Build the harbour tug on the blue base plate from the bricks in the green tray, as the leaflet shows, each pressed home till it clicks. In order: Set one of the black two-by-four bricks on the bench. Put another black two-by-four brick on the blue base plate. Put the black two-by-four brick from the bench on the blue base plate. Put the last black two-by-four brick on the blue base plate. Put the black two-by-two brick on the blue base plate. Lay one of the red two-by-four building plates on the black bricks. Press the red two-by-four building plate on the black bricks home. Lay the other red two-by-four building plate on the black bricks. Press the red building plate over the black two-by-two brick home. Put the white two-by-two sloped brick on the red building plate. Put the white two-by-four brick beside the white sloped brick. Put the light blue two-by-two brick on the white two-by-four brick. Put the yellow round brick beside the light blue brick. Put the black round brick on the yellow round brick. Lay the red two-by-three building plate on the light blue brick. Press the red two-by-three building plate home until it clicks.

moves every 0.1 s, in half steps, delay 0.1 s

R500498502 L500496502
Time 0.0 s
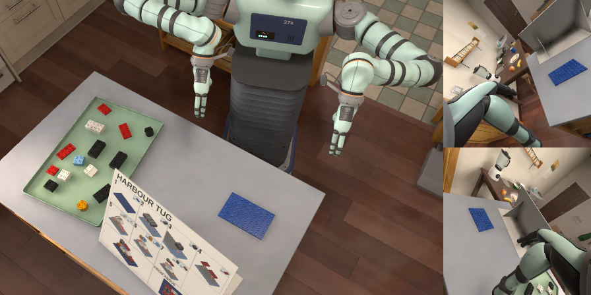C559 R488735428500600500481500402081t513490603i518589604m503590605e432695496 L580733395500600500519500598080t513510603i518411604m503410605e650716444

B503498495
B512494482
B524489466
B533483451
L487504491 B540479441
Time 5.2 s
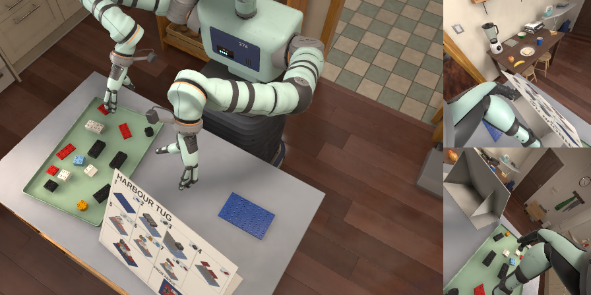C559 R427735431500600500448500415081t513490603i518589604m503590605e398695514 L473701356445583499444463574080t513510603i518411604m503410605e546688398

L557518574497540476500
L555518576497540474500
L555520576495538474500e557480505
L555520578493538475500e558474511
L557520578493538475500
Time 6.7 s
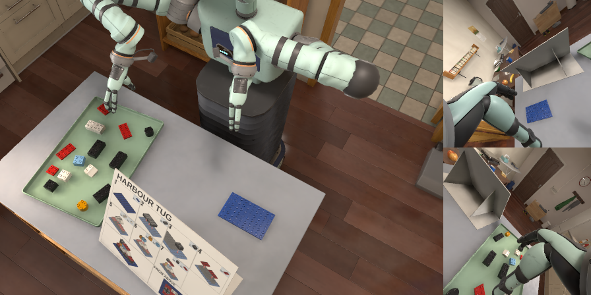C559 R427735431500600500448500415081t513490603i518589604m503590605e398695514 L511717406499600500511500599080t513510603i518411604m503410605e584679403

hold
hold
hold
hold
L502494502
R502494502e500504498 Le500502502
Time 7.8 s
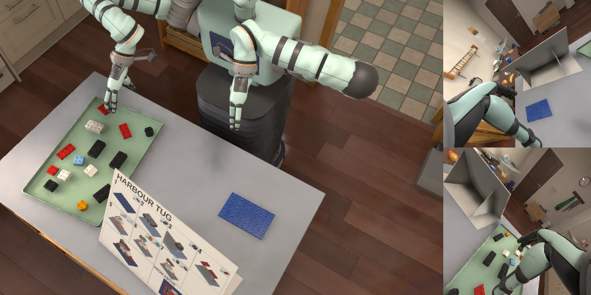C559 R427734431500600500448500415081t513490603i518589604m503590605e398698514 L511717406500600500512500599080t513510603i518411604m503410605e584681404

Re497530490 Le496526502
Re499528490 Le494526503
R502496502e499530488 Le492528503
Re499532488 Le492528503
Re499528488 L500496502e492526501
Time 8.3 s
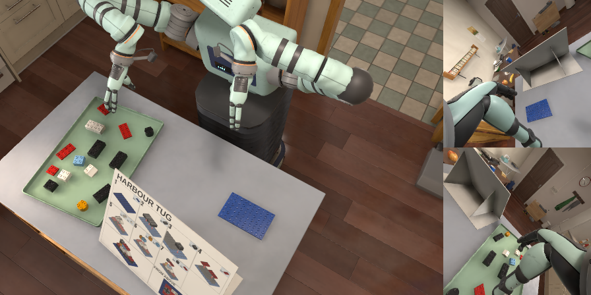C559 R427734431500600500448500415081t513490603i518589604m503590605e397706512 L511717406500600500511500599080t513510603i518411604m503410605e583688405

R502498502e499524488 L500498502e492522501
Re499520488 L502498502e496516502
Re499516490 Le498510504
R502498502 L502500502
L502500502
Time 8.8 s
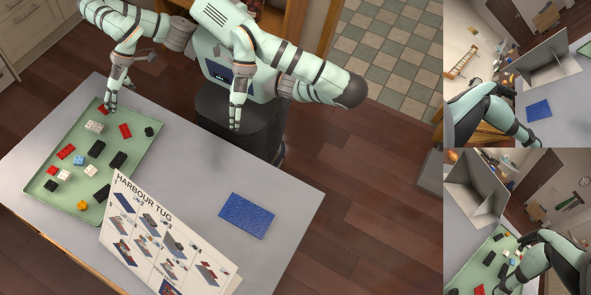C559 R427734431500600500448500415081t513490603i518589604m503590605e397712509 L511717406500600500511500599080t513510603i518411604m503410605e582693406

hold
hold
hold
B500500502
B496500510
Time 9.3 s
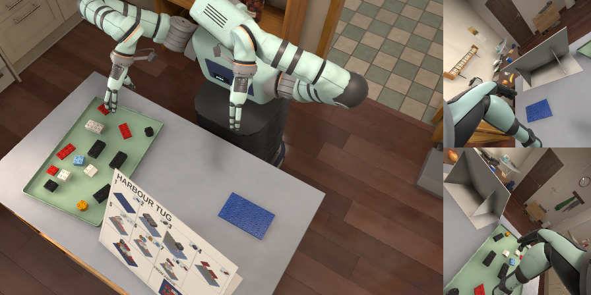C559 R427734431500600500448500415081t513490603i518589604m503590605e397712509 L511717406500600500511500599080t513510603i518411604m503410605e582693406

B491500523
B486500538
B481500551
B477499561
B474499567
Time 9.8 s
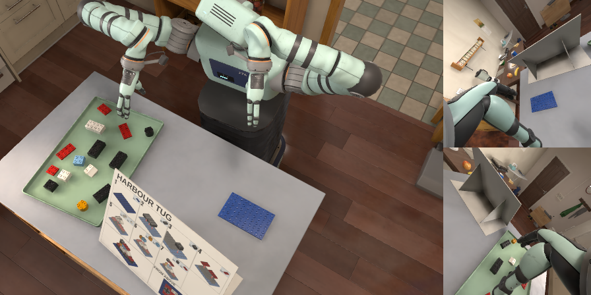C559 R439735426500600500458500409081t513490603i518589604m503590605e400712500 L525717410500600500500500600080t513510603i518411604m503410605e596693418

B473499570
B474499571
B475499567
L498498500 B477500560
B481500550
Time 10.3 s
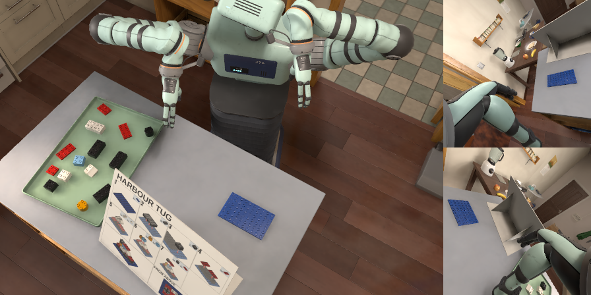C559 R470734419500600500482500402081t513490603i518589604m503590605e413712480 L557717426500600500475500597080t513510603i518411604m503410605e623693452

B486500538
B491500524
B497500511
B500499514
B500497529
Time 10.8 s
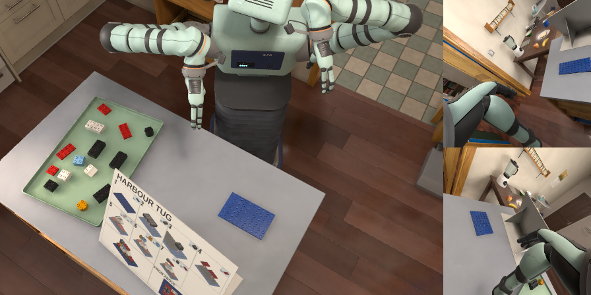C559 R485734418500600500495500400081t513490603i518589604m503590605e421712472 L570717436500600500463500593080t513510603i518411604m503410605e632693470

B499496542
B499496547
B499497542
B499498527
hold
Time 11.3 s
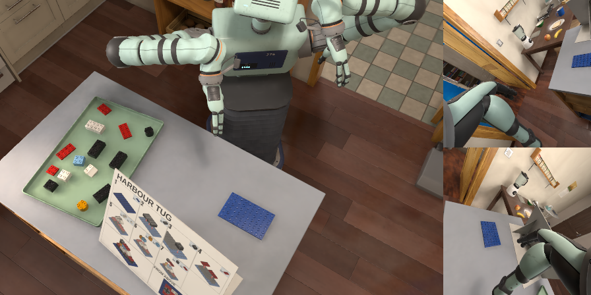C559 R500734413500600500509500400081t513490603i518589604m503590605e429712457 L582717443500600500450500586080t513510603i518411604m503410605e639693485

hold
hold
hold
hold
hold
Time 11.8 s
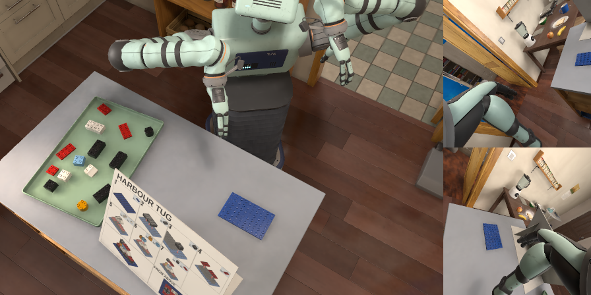C559 R501735412500600500511500401081t513490603i518589604m503590605e430712455 L583717443500600500448500586080t513510603i518411604m503410605e639693487

hold
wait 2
R500498504502500498500
R503502508505502493500
R503506510509504489500e496504502
R505508511515506486500e495502505
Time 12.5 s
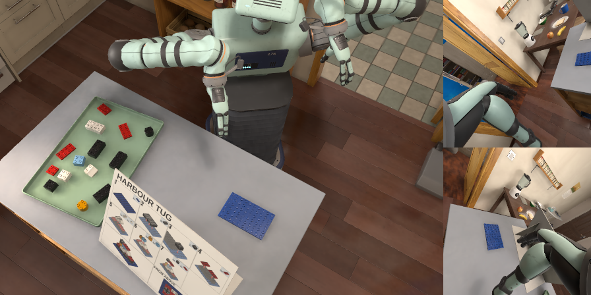C559 R502735412502600502510502401081t513490603i518589604m503590605e429713455 L583717443500600500448500586080t513510603i518411604m503410605e639693487

R506508515520508480500e493504505
R508510519523510475500e489508507
R513510523529512470500e487510508
R515506524534516464500e485512510
R517500524539520457500e482510514
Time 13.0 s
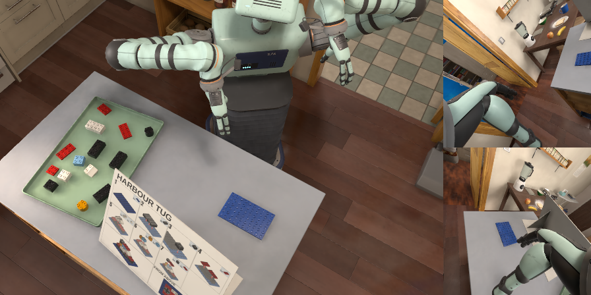C559 R505738417523595521504520402081t513490603i518589604m503590605e427714457 L583717443500600500448500586080t513510603i518411604m503410605e639693487

R517494526545524454500e480512516
R519482526549528450500e480512518
R520472520554534443500e480516518
R518458512561540439500e478516523
R512446503569544436500e479514525
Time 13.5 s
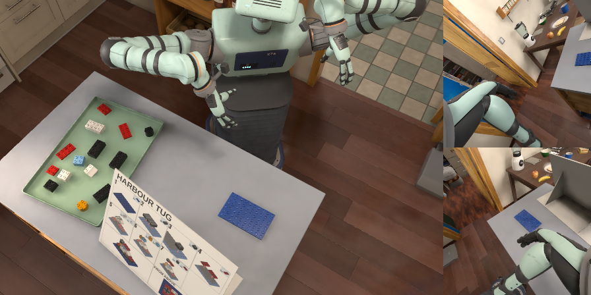C559 R511735424568559544500560420081t513490603i518589604m503590605e421717463 L583717443500600500448500586080t513510603i518411604m503410605e639693487

R503432490575548433500e477516527
R489422473580552430500e477516529
R473418455588554425500e477518531
R450418437594556423500e478518533
R426424420597556418500e478518535
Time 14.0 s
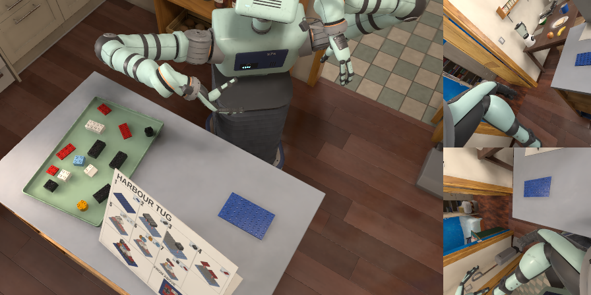C559 R511714417596477515526593475081t513490603i518589604m503590605e415721471 L583717443500600500448500586080t513510603i518411604m503410605e639693487

R403438409601554414500
R380458403604554411500
R362478403604554407500
R355500410600554406500
R362524423592556411500
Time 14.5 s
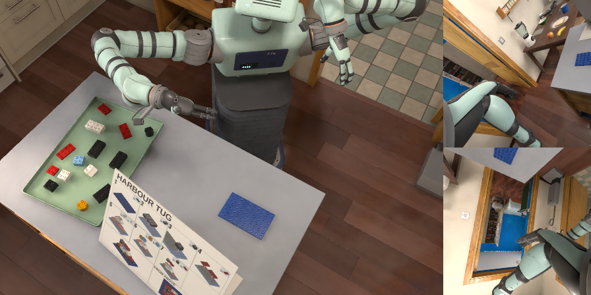C559 R481699389542445428589542519081t513490603i518589604m503590605e409725481 L583717443500600500448500586080t513510603i518411604m503410605e639693487

R387544443584556424500
R423556465574552447500
R456558487567546470500
R474558505563542485500
R480558522561538489500
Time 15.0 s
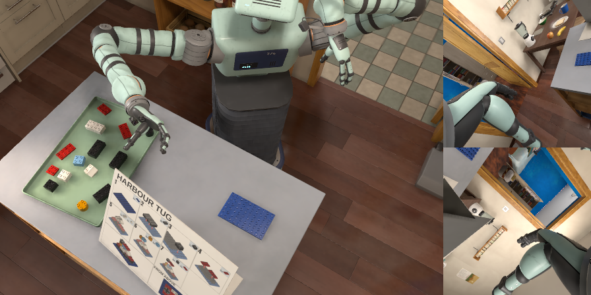C559 R452714374478507403596482477081t513490603i518589604m503590605e408726486 L583717443500600500448500586080t513510603i518411604m503410605e639693487

R474556535558538483500
R459550547559544473500
R440542557556554461500
R429534561549564450500
R428522559540570445500e495508509
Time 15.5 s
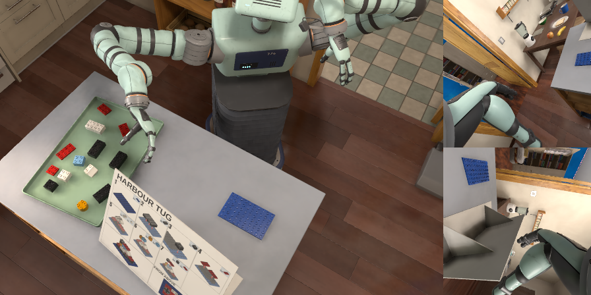C559 R441731385454563437573487433081t513490603i518589604m503590605e408726488 L583717443500600500448500586080t513510603i518411604m503410605e639693487

R432514554530570446500
R439510549520568449500
R445506547515564456500
R451504544512558460500
R456502539510554465500e497508508
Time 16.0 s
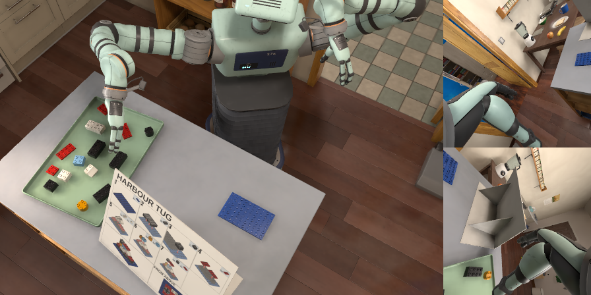C559 R423738400470594484512487402081t513490603i518589604m503590605e406728493 L583717443500600500448500586080t513510603i518411604m503410605e639693487

R462502535507548471500e496510504
R469500528505542477500e498506502
R475500525504534481500e498504504
R480500520504528485500
R486498518503522488500
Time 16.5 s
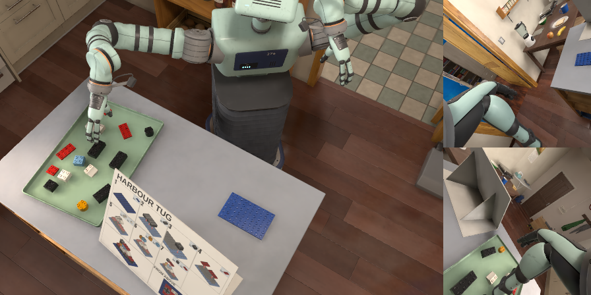C559 R413740409493600498467496406081t513490603i518589604m503590605e406730496 L583717443500600500448500586080t513510603i518411604m503410605e639693487

R491498513501514492500
R495496509500508496500
R498496504500504500500
hold
hold
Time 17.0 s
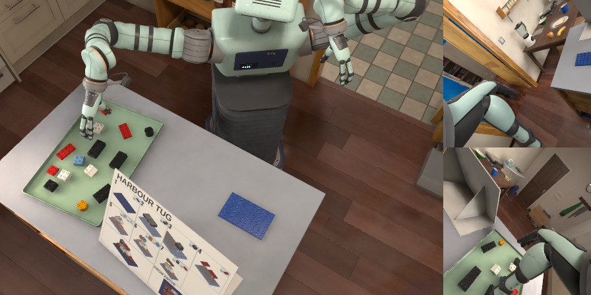C559 R411740412500600500455500411081t513490603i518589604m503590605e405730497 L583717443500600500448500586080t513510603i518411604m503410605e639693487

hold
hold
R504494504
R505492505
hold
hold
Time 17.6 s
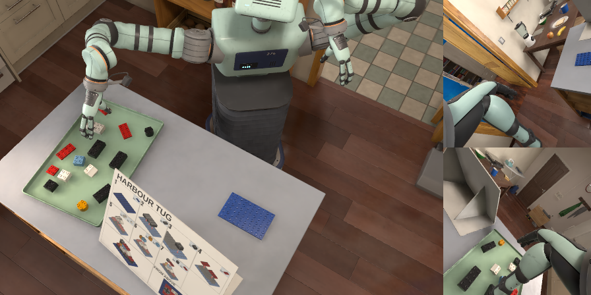C559 R411739412500600500455500411081t513490603i518589604m503590605e405730497 L583717443500600500448500586080t513510603i518411604m503410605e639693487

R502500502m500499500
R502514502t500505501i500495501m500495500
R502532502
R502554504i500495501m500495500
R502574504t500505501m500499500e496518521
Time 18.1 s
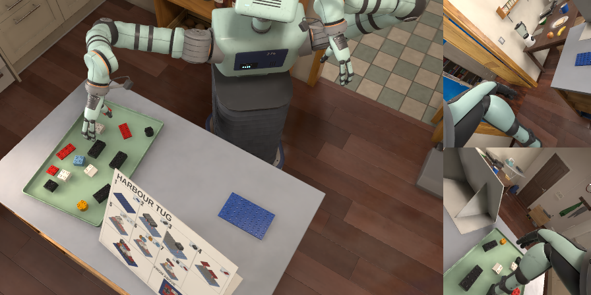C559 R411745412500600500455500411079t513494604i518584605m503585605e405731499 L583717443500600500448500586080t513510603i518411604m503410605e639693487

R502584502t500510501i500494501m500498500e496520521
R502590502t500502500i500499500m500499500e498514520
R502588502t500506501i500496501m500497500e500510516
R502582502t500496499i500502499m500499500e499506510
R502572502e499506506
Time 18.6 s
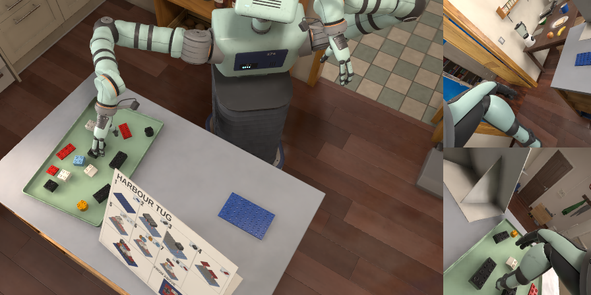C559 R411770412500600500455500411069t513500605i518580606m503583605e405735505 L583717443500600500448500586080t513510603i518411604m503410605e639693487

R500564504
R500552504
R502540502t500499500
R502528502
R502518502
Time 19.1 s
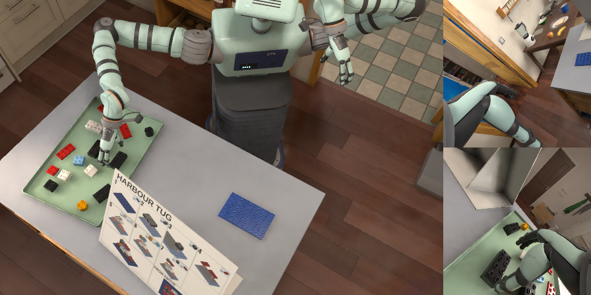C559 R411786412500600500455500411073t513496604i518582605m503583605e404736506 L583717443500600500448500586080t513510603i518411604m503410605e639693487

R502508502
hold
hold
R504504504
R507516505
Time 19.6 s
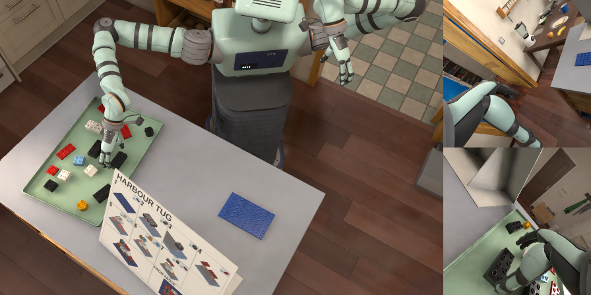C559 R412788412500600500455500411074t513496604i518582605m503583605e404735505 L583717443500600500448500586080t513510603i518411604m503410605e639693487

R507520505
R506520503500500498500
R504516502
R502510502
hold
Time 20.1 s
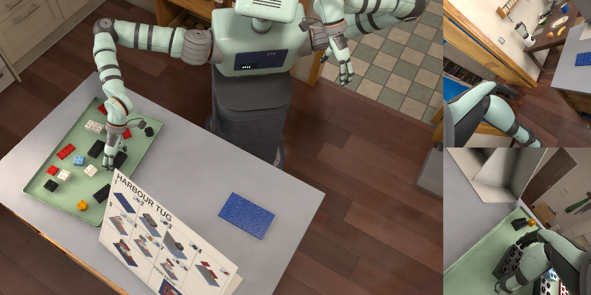C559 R413794412501600500455500411074t513496604i518582605m503583605e404735504 L583717443500600500448500586080t513510603i518411604m503410605e639693487

hold
hold
Rt500506500i500494500m500495500
hold
Ri500494500m500495500
Rt500505500i500494500m500495500
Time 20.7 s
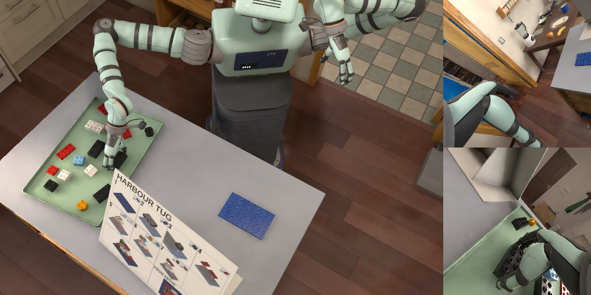C559 R413795412501600500455500411064t513501604i518577605m504579605e404735504 L583717443500600500448500586080t513510603i518411604m503410605e639693487

Rt500505500i500494500m500495500
Rt500501500i500499500m500495500
Rt500504500i500497500m500499500
Rt500510501i500494501m500499500
Rt500516500i500491500m500497500
Rt500516500i500490500m500496500
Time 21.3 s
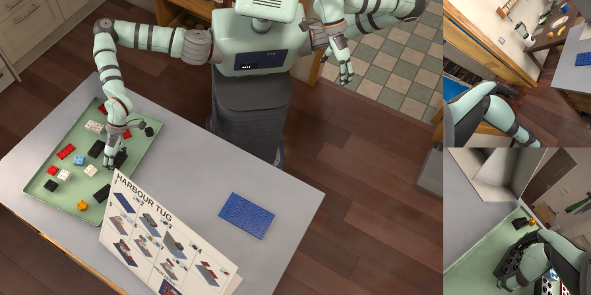C559 R413795412501600500455500411061t513502604i518575605m504575605e404735504 L583717443500600500448500586080t513510603i518411604m503410605e639693487

R500492502
R500484502t501515500
R504472502
R510462499i499490500e500504496
R525458491e500498482
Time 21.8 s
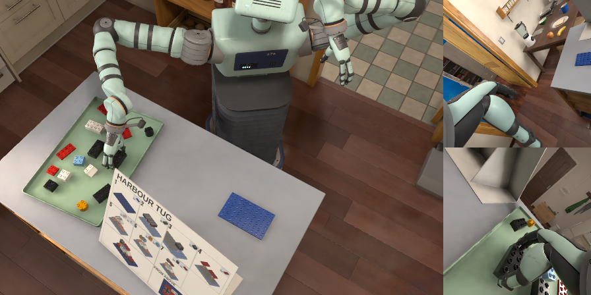C559 R413792412501600500455500411059t512503605i518575605m504575605e405735505 L583717443500600500448500586080t513510603i518411604m503410605e639693487

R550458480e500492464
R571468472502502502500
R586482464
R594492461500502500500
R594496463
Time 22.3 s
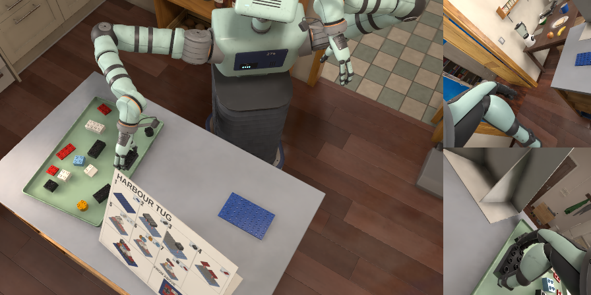C559 R427784405500600501455501411059t512504605i517575605m503575605e405732493 L583717443500600500448500586080t513510603i518411604m503410605e639693487

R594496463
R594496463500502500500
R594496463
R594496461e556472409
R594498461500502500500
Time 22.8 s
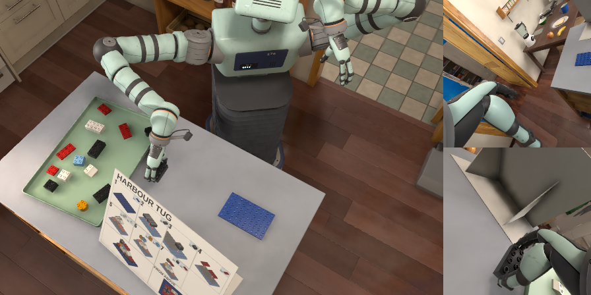C559 R453784394500600501453501412059t512504605i517575605m503575605e414725469 L583717443500600500448500586080t513510603i518411604m503410605e639693487

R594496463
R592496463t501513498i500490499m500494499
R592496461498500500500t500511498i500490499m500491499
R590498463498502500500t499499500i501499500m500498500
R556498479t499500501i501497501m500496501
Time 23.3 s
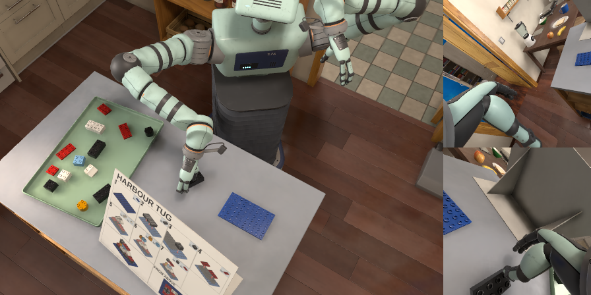C559 R479784383499600502452501412032t514520604i517562605m504568605e433719447 L583717443500600500448500586080t513510603i518411604m503410605e639693487

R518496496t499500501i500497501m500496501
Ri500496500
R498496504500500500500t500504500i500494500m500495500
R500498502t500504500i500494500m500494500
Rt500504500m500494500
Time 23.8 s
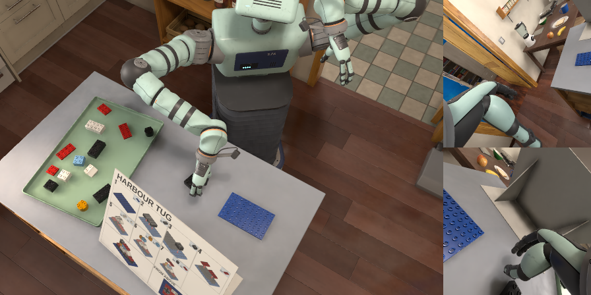C559 R486784380499600501451501413025t513522604i518557605m504562606e439719443 L583717443500600500448500586080t513510603i518411604m503410605e639693487

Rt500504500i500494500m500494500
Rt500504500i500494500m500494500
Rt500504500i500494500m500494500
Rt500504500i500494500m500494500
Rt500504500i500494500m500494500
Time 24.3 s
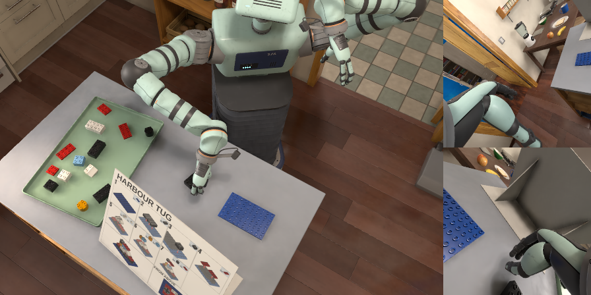C559 R486784380499600502451501413011t513528605i518548606m504553606e439719443 L583717443500600500448500586080t513510603i518411604m503410605e639693487

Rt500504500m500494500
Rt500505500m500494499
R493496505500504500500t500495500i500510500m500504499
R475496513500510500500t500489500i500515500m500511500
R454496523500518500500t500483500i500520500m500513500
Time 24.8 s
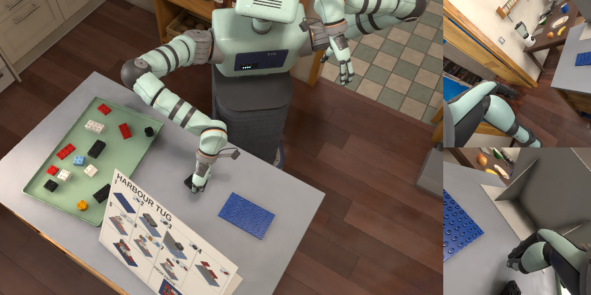C559 R486784380499600502450501413000t513532605i518544606m504546605e439719443 L583717443500600500448500586080t513510603i518411604m503410605e639693487

R435496534498528500500t500485500i500516500m500515501
R422496537498534500500m500511500
R412496542500540500500
R409496545502542500500
R408496543502542500500
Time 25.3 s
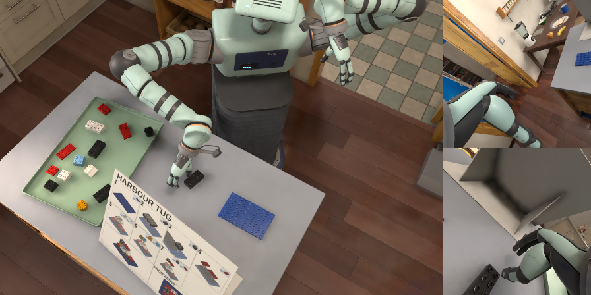C559 R467784389500600501429500430038t513514605i518565606m504565605e429718452 L583717443500600500448500586080t513510603i518411604m503410605e639693487

R406498543500542502500
R407498545500544502500
R409496545500544502500
R409496545500542502500
R407496545500542502500
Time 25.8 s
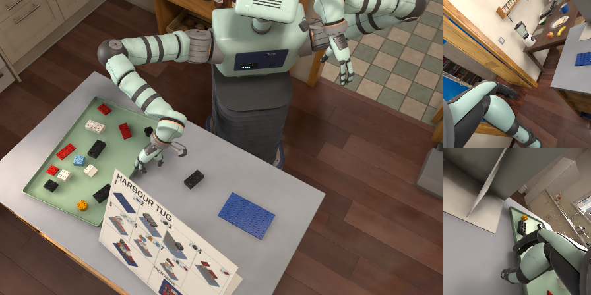C559 R442784400501600500407501464039t513513605i518565606m504566605e417721465 L583717443500600500448500586080t513510603i518411604m503410605e639693487

R407496545500544502500
R408496543500544502500
R409496545502542502500
R409496545502542502500
R412496542500540502500
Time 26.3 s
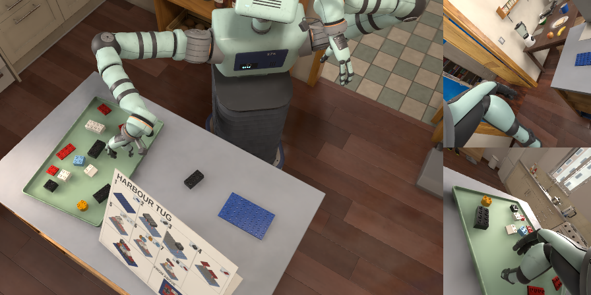C559 R416784412501600500400501503040t513513605i518565606m504566605e410727479 L583717443500600500448500586080t513510603i518411604m503410605e639693487

R420498540500538502500
R428498535500534502500
R441502529500528502500
R454508523500522502500
R468512518500516502500
